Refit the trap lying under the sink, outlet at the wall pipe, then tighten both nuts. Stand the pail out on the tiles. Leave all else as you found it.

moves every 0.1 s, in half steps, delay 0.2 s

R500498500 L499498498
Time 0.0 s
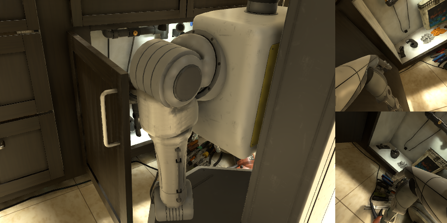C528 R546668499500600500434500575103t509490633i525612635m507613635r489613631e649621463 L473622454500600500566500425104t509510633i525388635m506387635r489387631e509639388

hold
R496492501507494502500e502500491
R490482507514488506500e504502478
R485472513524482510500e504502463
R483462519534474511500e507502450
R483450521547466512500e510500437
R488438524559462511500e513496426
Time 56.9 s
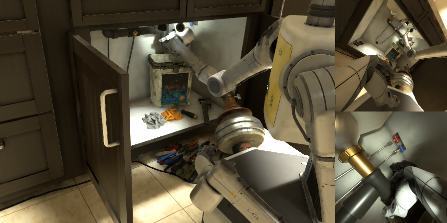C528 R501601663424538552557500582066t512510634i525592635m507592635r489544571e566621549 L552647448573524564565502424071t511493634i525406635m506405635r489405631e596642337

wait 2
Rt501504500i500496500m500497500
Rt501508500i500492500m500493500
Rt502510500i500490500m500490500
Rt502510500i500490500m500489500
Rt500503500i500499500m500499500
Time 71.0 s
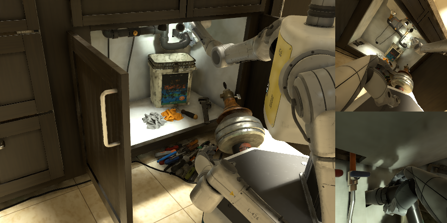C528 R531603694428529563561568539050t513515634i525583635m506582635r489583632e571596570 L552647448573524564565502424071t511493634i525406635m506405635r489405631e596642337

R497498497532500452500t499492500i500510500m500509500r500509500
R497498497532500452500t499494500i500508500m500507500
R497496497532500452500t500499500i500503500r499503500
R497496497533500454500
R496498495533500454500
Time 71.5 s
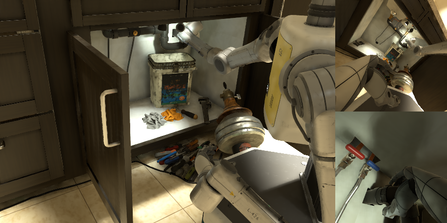C528 R530603694443539573582522552067t512508634i525592635m506591635r489592632e574601568 L552647448573524564565502424071t511493634i525406635m506405635r489405631e596642337

R497500497533500454500
R497498497531500456500t500501500
R499498496525500464500
R499498496521498471500
R499498498515498479500
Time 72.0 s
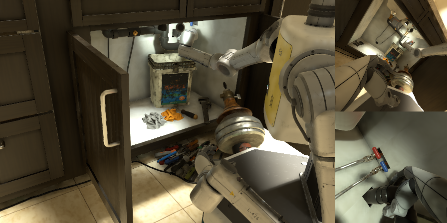C528 R530603694460538583582474551065t512510634i525592635m506591635r488592632e578603569 L552647448573524564565502424071t511493634i525406635m506405635r489405631e596642337

R502498499509500487500
hold
hold
hold
hold
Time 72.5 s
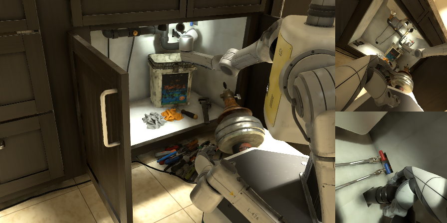C528 R530603694464536586578461549065t512510634i525592635m506591635r488592632e579603569 L552647448573524564565502424071t511493634i525406635m506405635r489405631e596642337

Rt500501500i500498500m501498500r500498500
Rt501505500i500495500m501495500r500495500
Rt501508500i500492500m500492500r500492500
Rt500499500i500490500m500490500r500490500
Ri500495500m500495500r500495500
Ri499500500m500495500r500495500
Rt501511499i499495499m500498499r500496500
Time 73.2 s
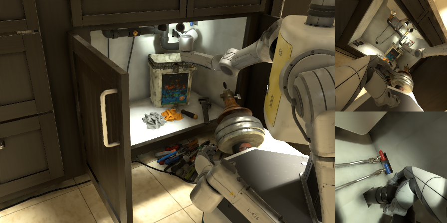C528 R530603694464536586578461549054t512512634i525583636m507582636r489582632e579603569 L552647448573524564565502424071t511493634i525406635m506405635r489405631e596642337

Rt502523497i499489498m500495498
Rt502531494i499484497m500493497
Rt501525495
Rt502526494i499481496m500489498r500498500
R501496498497500505500t502526494r500496500
R501496498493500510500t502526494
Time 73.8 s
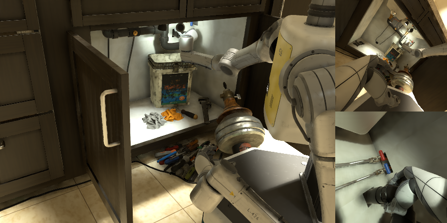C528 R530603694464536586578461549045t514520634i525582635m507581635r489578632e579603569 L552647448573524564565502424071t511493634i525406635m506405635r489405631e596642337

R502496499487498520500t502526494
R502494499481498530500t502527494
R502494499475500538500t502527493
R502496499473500543500t502527493e485496498
R504496501471500545500t502527493
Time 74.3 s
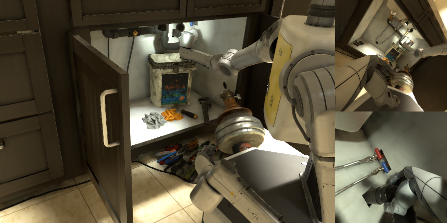C528 R530603694456538582583481553044t513519634i526581635m507579635r489574632e577604568 L552647448573524564565502424071t511493634i525406635m506405635r489405631e596642337

R504496501471500545500t502527493
R504496501471500543500t502527493
R504496501471500543500t502527494
R504496501469500546500t502527494
R504496501469500546500t502528494
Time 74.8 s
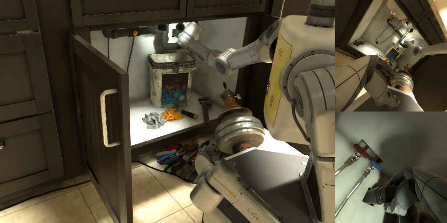C528 R530603694441537572581530551044t513519634i526581635m507579635r489574632e573601568 L552647448573524564565502424071t511493634i525406635m506405635r489405631e596642337

R504496501471500545500t502528494r500496499
R504496501473500543500t502528494m499492498r500494498
R504496501473500539500t503529493i498484497r500493498
R504496499476500534500t503530493m500493498
R502496499484500523500t503530493i498486497r499493498
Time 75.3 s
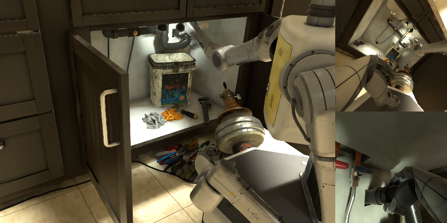C528 R531604694427527563559571539045t513517634i525579635m506578635r489577632e570596570 L552647448573524564565502424071t511493634i525406635m506405635r489405631e596642337

R502496499488502516500t503530493r498493498
R501494498t503530493m500494498
Rt503530493r499493499
Rt503530493
Rt503530493
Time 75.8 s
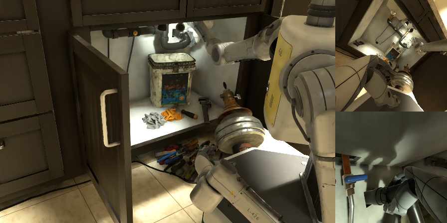C528 R530604694423522560547582531045t513517634i524579635m506578635r490581631e570593571 L552647448573524564565502424071t511493634i525406635m506405635r489405631e596642337

Rt503530493
Rt503530493
R502492499t503530493
R504492499t503530493
Rt503530493r499492498
Rt503530493
Rt503530493
Rt503530493r499493499
R503492497500500500500t501515498i500493499m500497499r499496500
R501490498501500496500t500499500i500499500m500499500r500499500
R501490498505502488500i500501500m500501500r501500500
R501490498513502480500t500499500r500501500
R501490496521500469500m500501500
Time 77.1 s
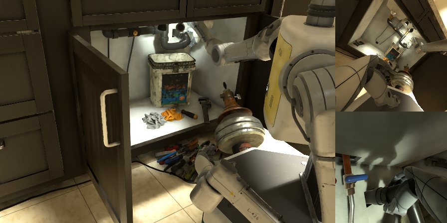C528 R531603694423523560549581532047t513516634i524581635m506579636r489582631e570594571 L552647448573524564565502424071t511493634i525406635m506405635r489405631e596642337

R499494496524500460500t500499500i500501500r500501500e512522492
R499494496529500455500t499496500i500504500m501503499r500505500
R499494496530500452500t499494500i500509500m501509499r500508500
R496496495532500452500t499494500i500509500m501512499r499508500
R497500497532500452500t500497500m500507500
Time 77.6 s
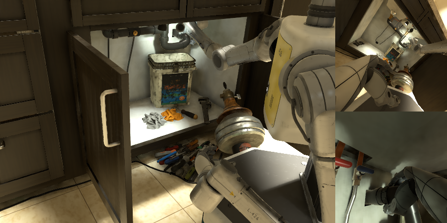C528 R531602694433534566572552546054t512513634i524584635m506583635r489586632e572599569 L552647448573524564565502424071t511493634i525406635m506405635r489405631e596642337

R497500497533500454500i500502500m500502500
R497498497533500454500t500501500
R496500495533500454500m500499500
R496500495531500454500
R499500496528500459500
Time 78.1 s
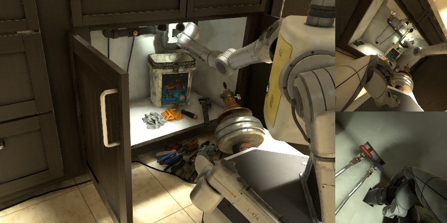C528 R530602694450539577584501554066t512510634i524592635m506592635r489592632e576603568 L552647448573524564565502424071t511493634i525406635m506405635r489405631e596642337

R499498498524500466500
R501500498516498477500
R501498498510498485500
R502496499506500492500
hold
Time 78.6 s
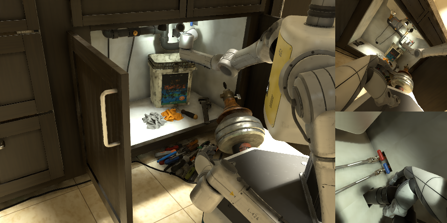C528 R530603694462537585578464550065t512510634i524592635m506592635r489592632e580604569 L552647448573524564565502424071t511493634i525406635m506405635r489405631e596642337

hold
hold
hold
R501498498
R499500498
hold
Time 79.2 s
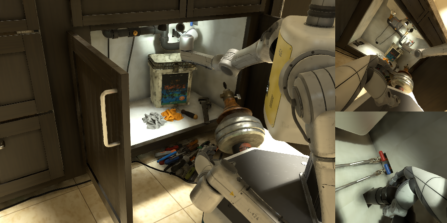C528 R530603694463536586578461550065t512510634i524592635m506592635r489592632e580603569 L552647448573524564565502424071t511493634i525406635m506405635r489405631e596642337

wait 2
Rt500503500i500497500m500497500r500497500
Rt501506500i500493500m500493500r500493500
Rt502509500i500490500m500490500r500490500
Rt502511500i500489500m500489500r500489500
Rt500504500i500498500m500501500r500496500
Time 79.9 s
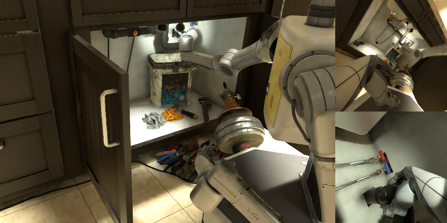C528 R530603694463536586578461550057t513514634i524587635m506587635r489588632e579603569 L552647448573524564565502424071t511493634i525406635m506405635r489405631e596642337

Rt500513498i500493499m500500499
Rt502524495i499487498m500497499
Rt502526494i499485497m500494498
Rt502528493i499480496m500491498r500499500
Rt502528493r500495500
R504494499499500502500t502528493
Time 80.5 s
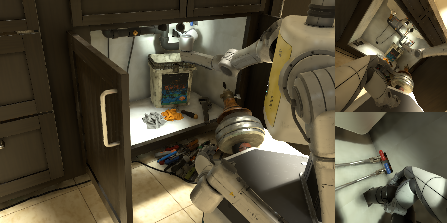C528 R530603694463536586578462550048t513520634i525585635m506583635r489582632e579603569 L552647448573524564565502424071t511493634i525406635m506405635r489405631e596642337

R504494499495500505500t502528493
R502494499492500515500t502528493
R504494499486500525500t502529493
R504494499478500533500t502529493
R504494501474500540500t502529493i498482497
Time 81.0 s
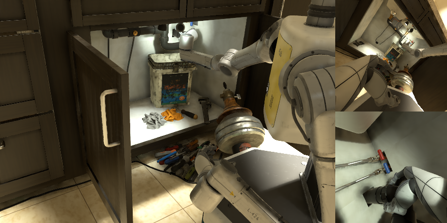C528 R530603694460537584581470551047t513519634i525583635m507582635r489577632e578604569 L552647448573524564565502424071t511493634i525406635m506405635r489405631e596642337

R504494501471500545500t502529493
R504496501471500545500t502529493e486490502
R504496501471500543500t502529493
R506496500471500543500t502529493m500493499
R506496500469500546500t502530493
